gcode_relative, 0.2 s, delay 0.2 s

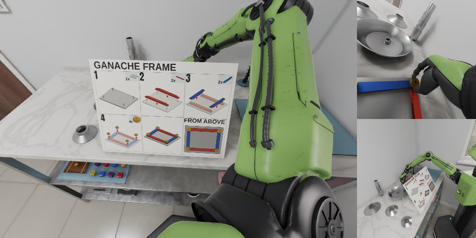R 594 -475 40, 0 0 -100, 98 18 0, 7, tips 5 32 124, 25 63 125, 7 45 69, -10 42 62. Base. Head -38 48. Camera 113 -49 448, 53 -41 -74, -62 -79 0

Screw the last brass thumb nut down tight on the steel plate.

G91 G1 X0.0 Y0.0 Z0.0 A0.0 B0.0 C0.0 S0.0
M100 (thumb) 1.8 0.1 -0.8
M100 (index) -1.0 -0.8 0.1
